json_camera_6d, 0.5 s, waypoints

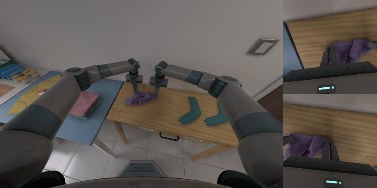R 124 2 807, -3 66 75, 97 21 -14, 4. L -49 -26 835, 3 67 74, 98 14 -17, 5. Base. Head 0 48. Camera 1415, 0 -66 -75
{"right": {"position": [0.124, 0.002, 0.807], "rotation": [0.250, -0.724, 0.642, 0.968, 0.207, -0.143], "gripper": 0.004}, "left": {"position": [-0.049, -0.026, 0.835], "rotation": [0.214, -0.732, 0.647, 0.976, 0.139, -0.166], "gripper": 0.005}, "base": [0.000, 0.000, 0.000], "head": [-0.002, 0.837]}

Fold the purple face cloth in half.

{"right": {"position": [0.149, -0.078, 0.724], "rotation": [0.230, -0.822, 0.521, 0.973, 0.182, -0.143], "gripper": 0.006}, "left": {"position": [-0.043, -0.107, 0.754], "rotation": [0.213, -0.826, 0.522, 0.976, 0.152, -0.157], "gripper": 0.000}, "base": [0.000, 0.000, 0.000], "head": [-0.003, 0.838]}
